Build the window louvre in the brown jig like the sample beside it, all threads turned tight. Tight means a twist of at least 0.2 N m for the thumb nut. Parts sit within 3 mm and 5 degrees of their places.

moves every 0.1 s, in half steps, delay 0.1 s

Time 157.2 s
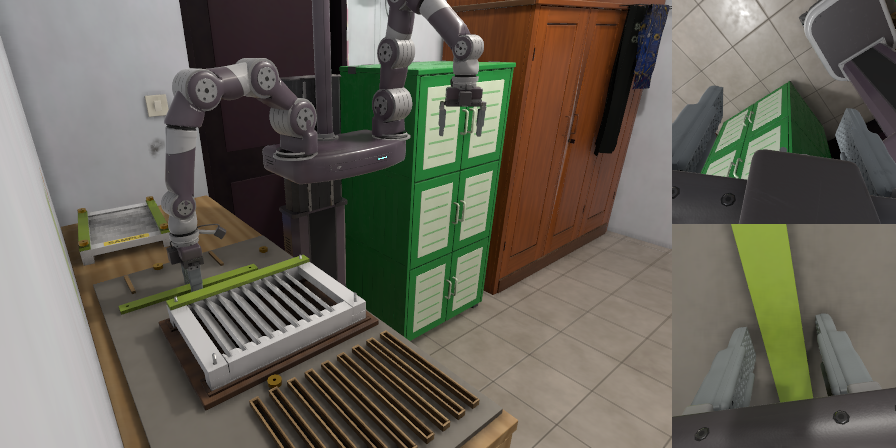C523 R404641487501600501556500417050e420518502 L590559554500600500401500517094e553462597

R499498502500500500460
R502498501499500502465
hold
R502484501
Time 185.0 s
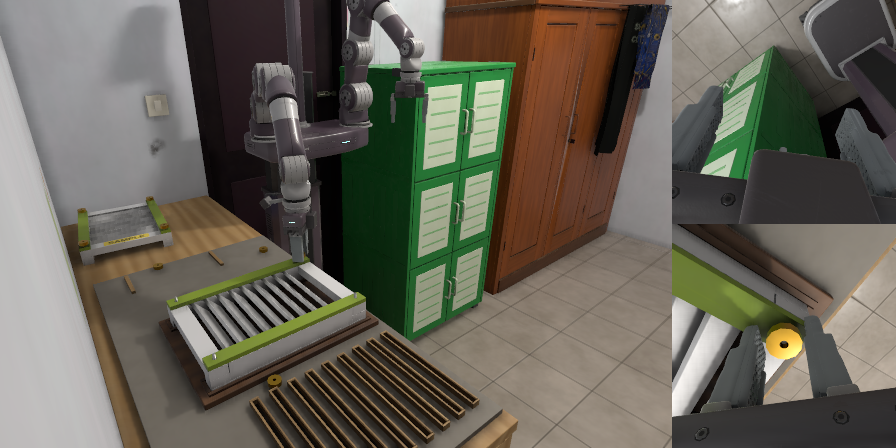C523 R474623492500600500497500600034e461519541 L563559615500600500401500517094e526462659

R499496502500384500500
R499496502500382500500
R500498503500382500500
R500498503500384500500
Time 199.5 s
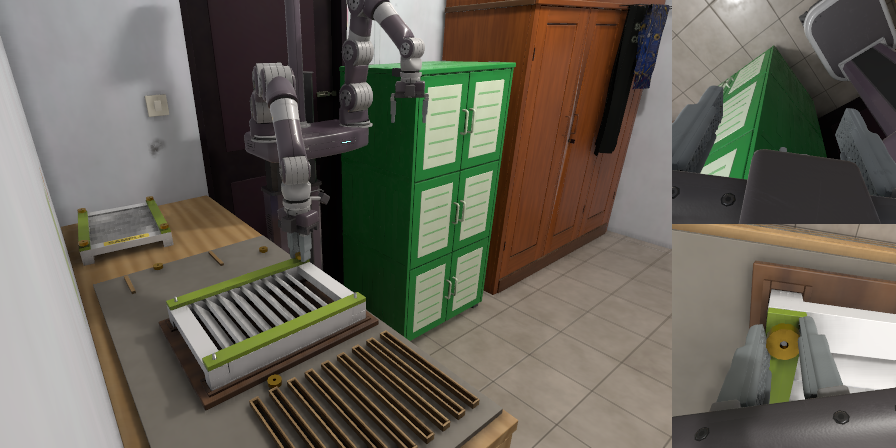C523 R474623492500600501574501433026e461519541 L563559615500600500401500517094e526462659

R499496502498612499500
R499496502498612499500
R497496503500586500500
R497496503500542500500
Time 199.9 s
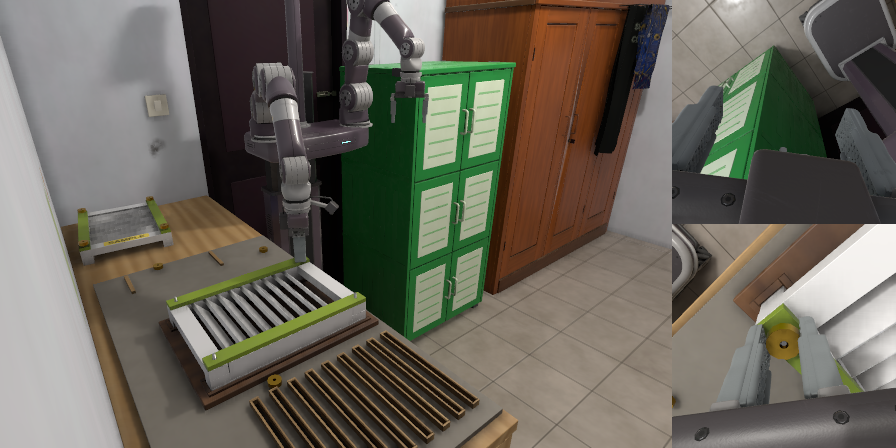C523 R474623492500600501501501400026e461519541 L563559615500600500401500517094e526462659

R500498503
R500498503500502500500
hold
R500498503500520500500
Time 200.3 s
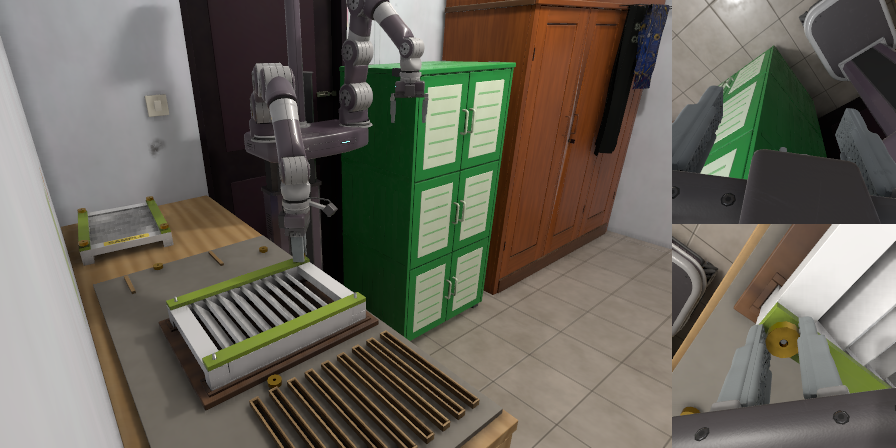C523 R474623492500600501490501400025e461519541 L563559615500600500401500517094e526462659

R500498503500552500500
R499498502500556500500
R499498502498528499500
R499498502498510499500
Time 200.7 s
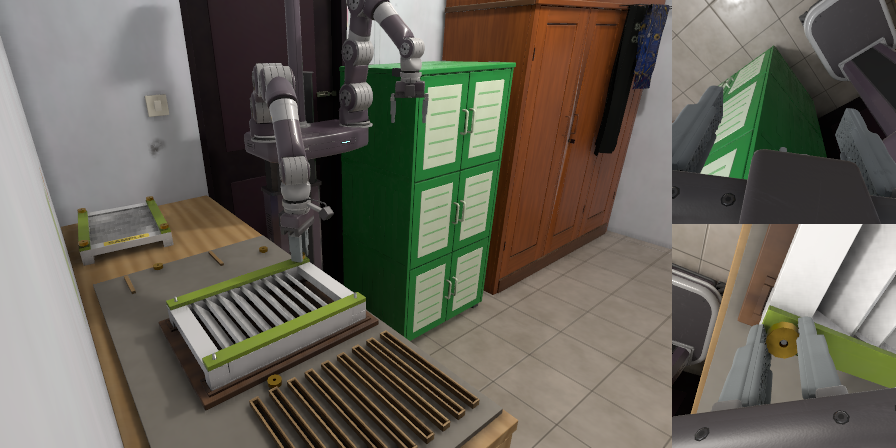C523 R474623492500600501461501408024e461519541 L563559615500600500401500517094e526462659

hold
hold
R499498502500516500500
R499498502500526500500
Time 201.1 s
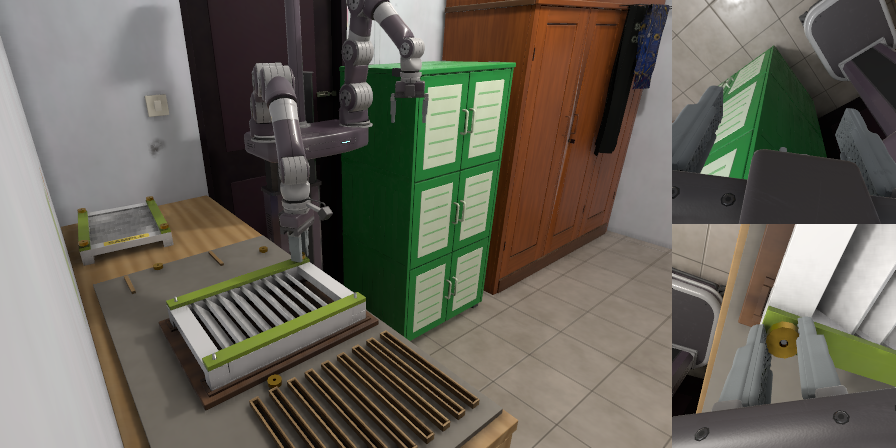C523 R474623492500600501457501410024e461519541 L563559615500600500401500517094e526462659

R499498502500520500500
hold
hold
R499498502500504500513
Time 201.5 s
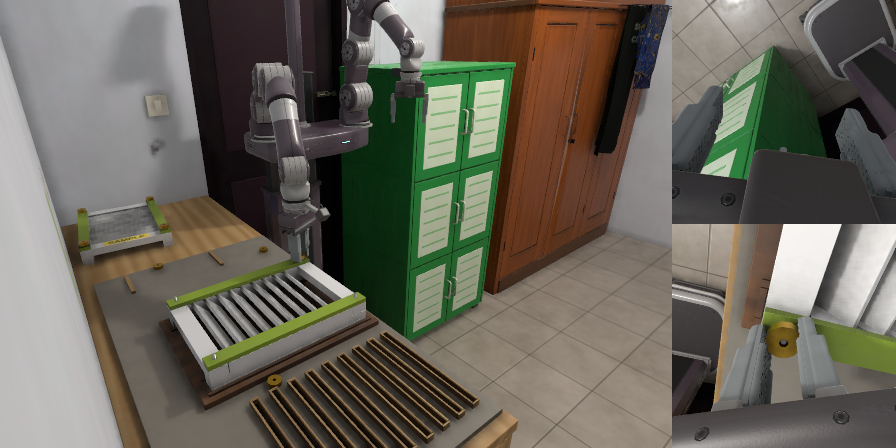C523 R474623492500600501451501413024e461519541 L563559615500600500401500517094e526462659

hold
R500498503
hold
R500492503
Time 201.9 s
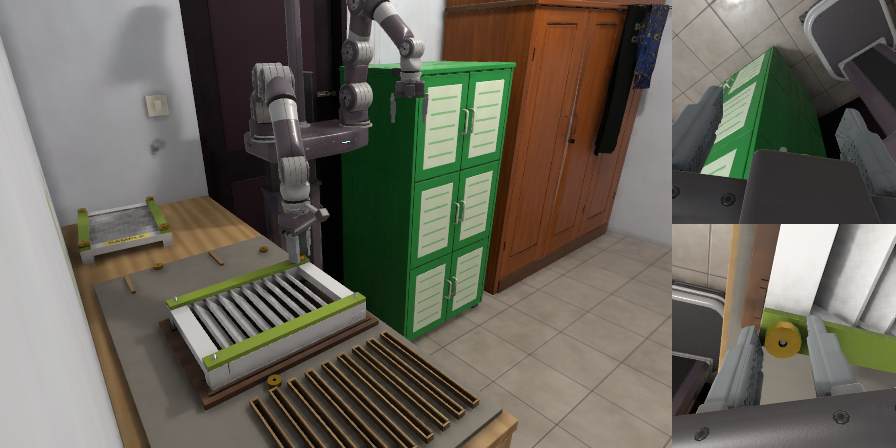C523 R474623492500600501449501414037e461519541 L563559615500600500401500517094e526462659

R500470503
R496454507500498500500
R477472533500484500500
R459498560500468500500
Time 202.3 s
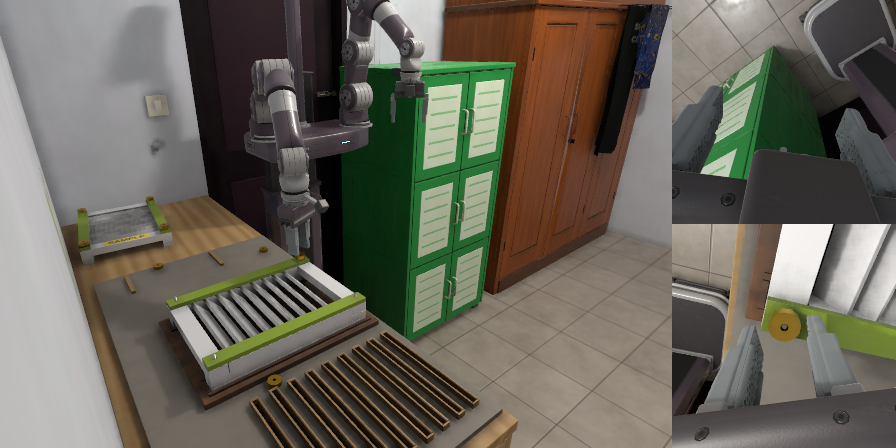C523 R472617495500600501454501411037e459512544 L563559615500600500401500517094e526462659

R449512574500460500500
R446514578502458501510
R446514580502456501500
R447514579500456500500
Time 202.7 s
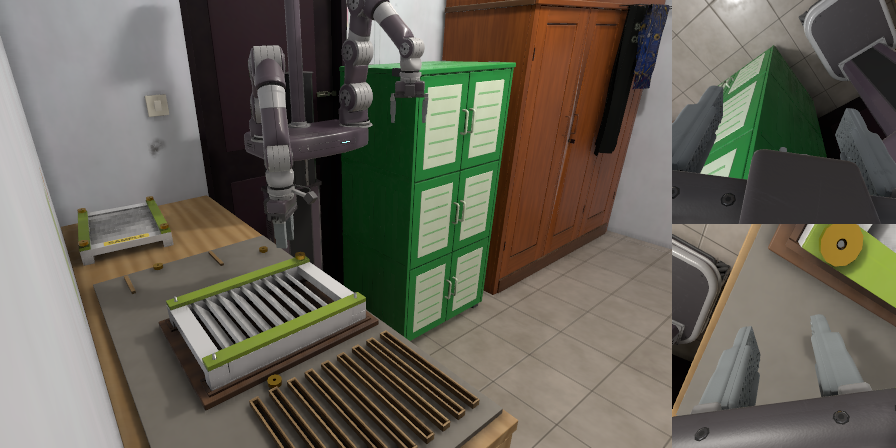C523 R462620509500600501480501402047e455507548 L563559615500600500401500517094e526462659

R445516579500458500500e471480512 Le498500499
R445516579502458501500
R446514578502458501500
R449512574502460501500
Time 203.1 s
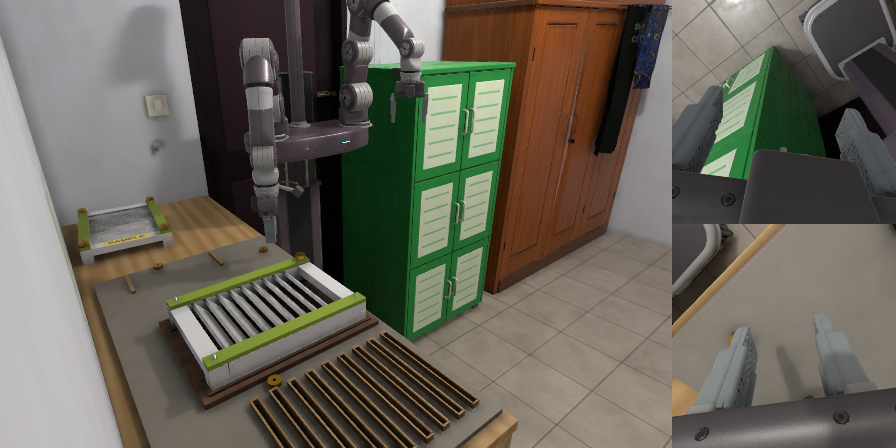C523 R448624529501600501517500401047e446502552 L563559615500600500401500517094e526462659

R460510561502468501500
R472508544500476500500
R485504524500486500500
hold
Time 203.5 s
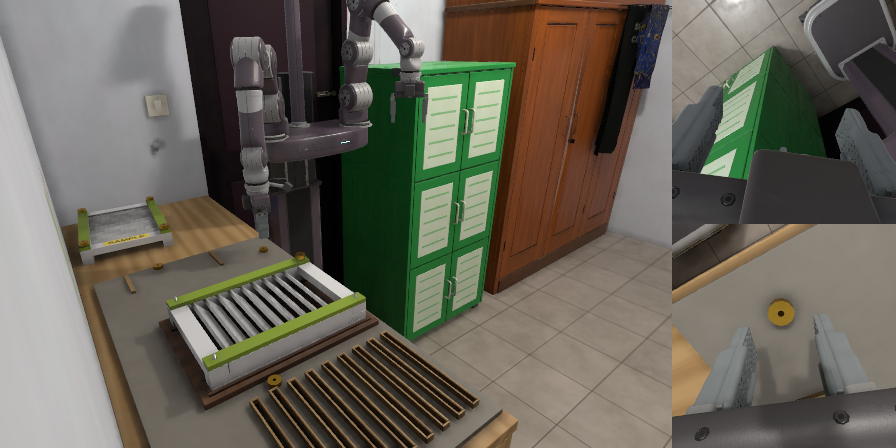C523 R442626538501600500535500406047e442501554 L563559615500600500401500517094e526462659

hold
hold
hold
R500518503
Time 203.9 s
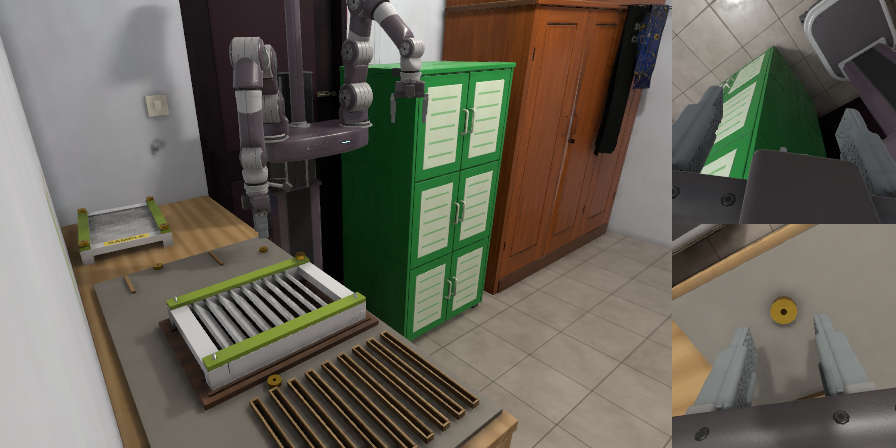C523 R442626538500600501535501406047e442501554 L563559615500600500401500517094e526462659

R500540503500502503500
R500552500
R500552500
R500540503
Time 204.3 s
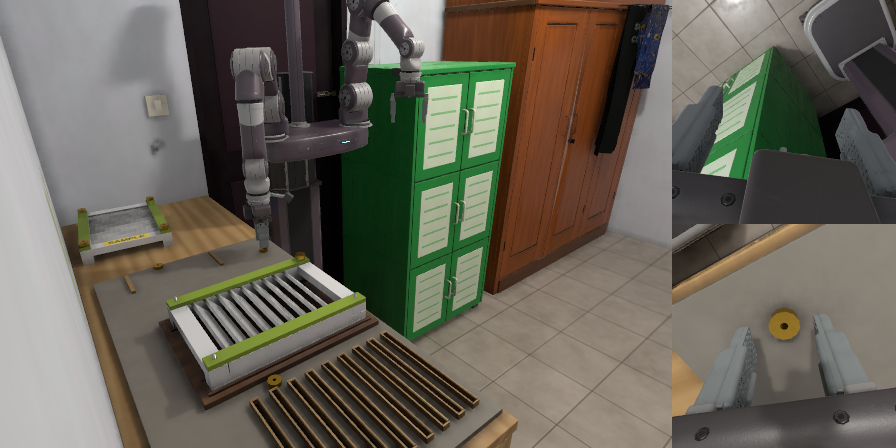C523 R442636538499600501534502406047e442508550 L563559615500600500401500517094e526462659

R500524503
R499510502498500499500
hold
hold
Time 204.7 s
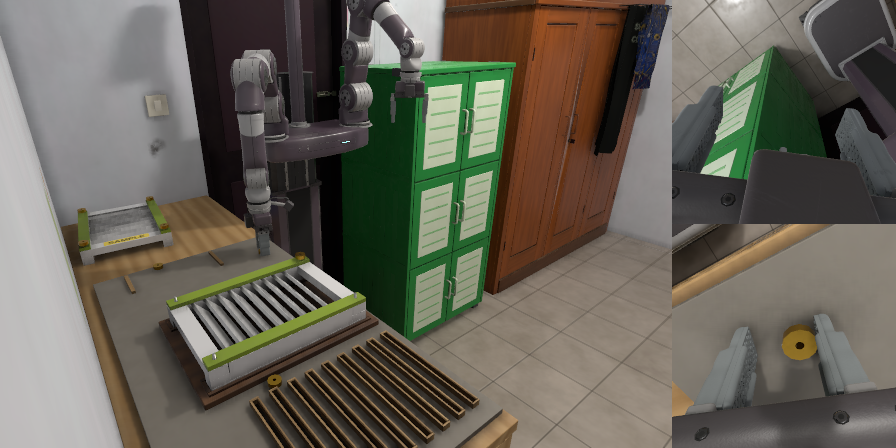C523 R442641538499600501534501406047e442514548 L563559615500600500401500517094e526462659

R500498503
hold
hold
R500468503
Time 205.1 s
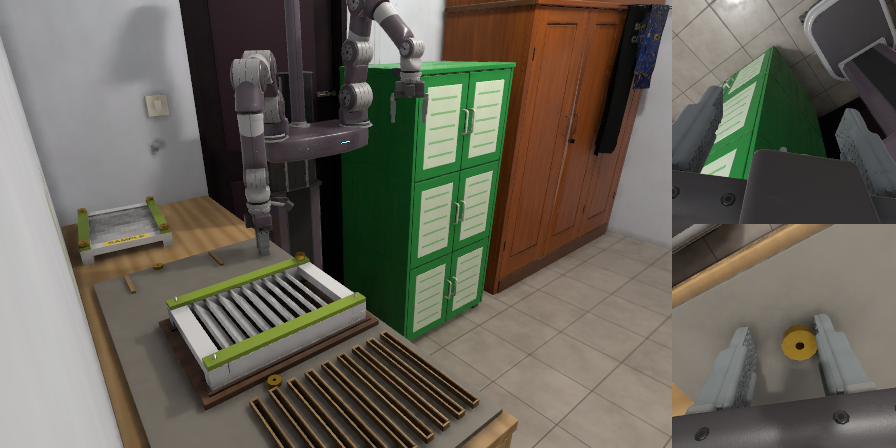C523 R442641538500600501534501406047e442514548 L563559615500600500401500517094e526462659

R500442503500494500500
R501452498500468500500
R500472494500440500500
R498478493500424500500e499482504
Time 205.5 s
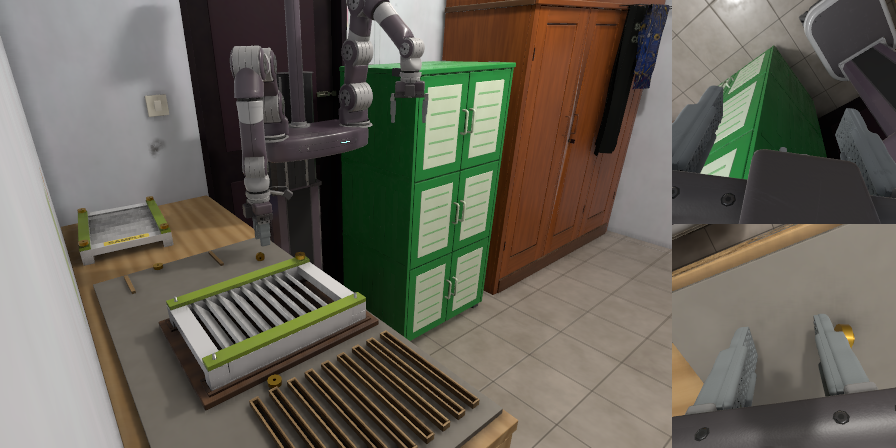C523 R442631537499600501556501417047e442506550 L563559615500600500401500517094e526463659

R498480493500420500500e501482508
R499478492500420500500e499484507
R500480494500424500500
R500484497500438500500
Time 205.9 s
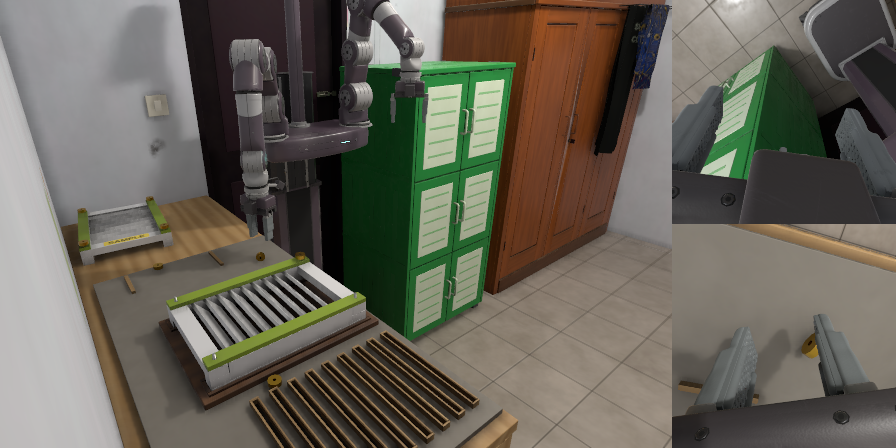C523 R442627536500600500590500457047e442503551 L563559615500600500401500517094e526462659

R500488497500456500500
R500492500500478500500
hold
hold
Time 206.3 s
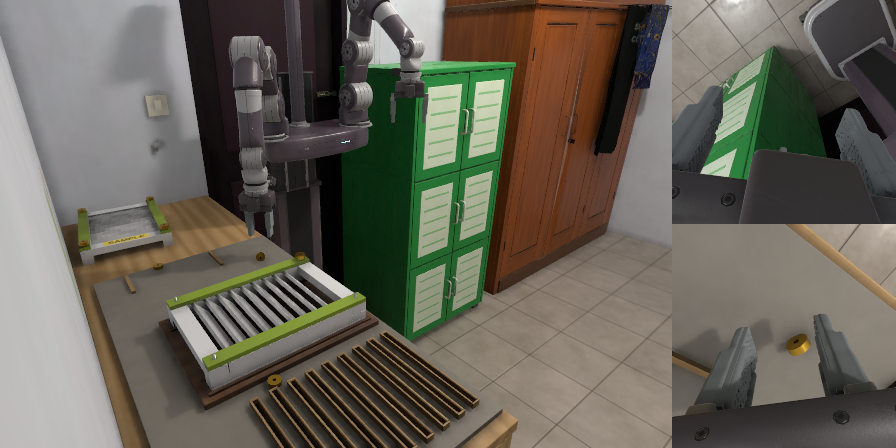C523 R442626535500600500599500483047e442501552 L563559615500600500401500517094e526462659

hold
R500502497492496501500
R499506492483490501500
R499508486476488500500
R499510483469484499500
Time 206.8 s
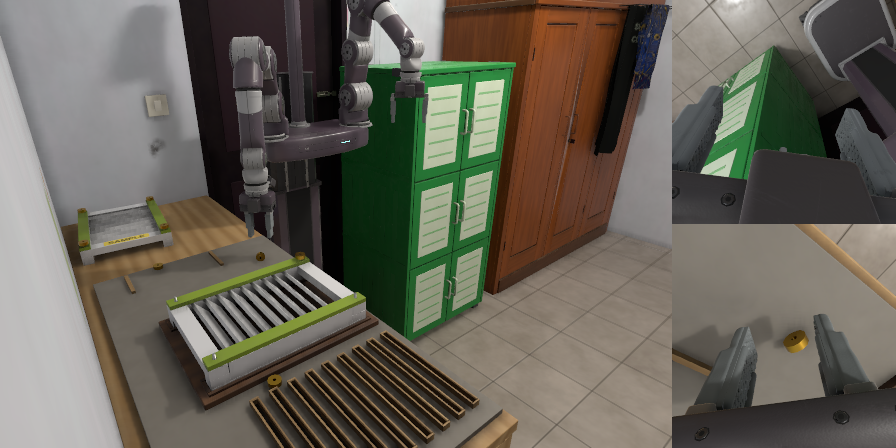C523 R442626534500600494599500487047e442501552 L563559615500600500401500517094e526462659

R500510482466482500500
R500510482466482500500
R500508482465482501500
R500508482465482501500
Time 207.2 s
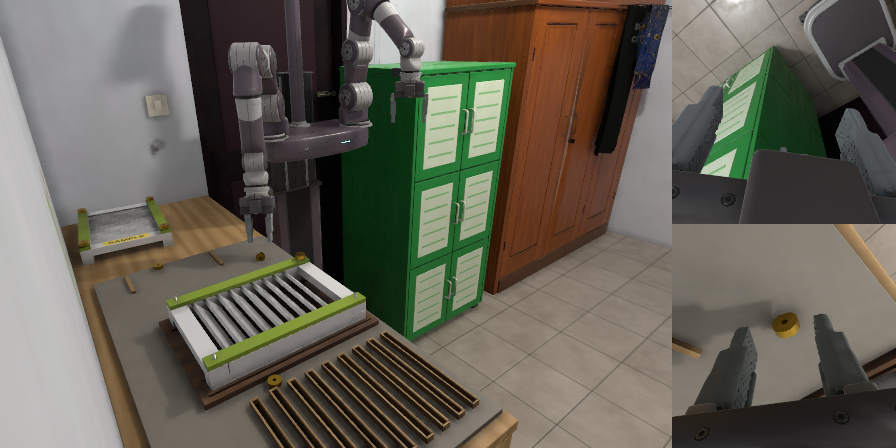C523 R442630529503595467600498502047e440507553 L563559615500600500401500517094e526462659

R499512483466482500500
R500516484469484499500
R501526490477490499500
R498536496487494499500
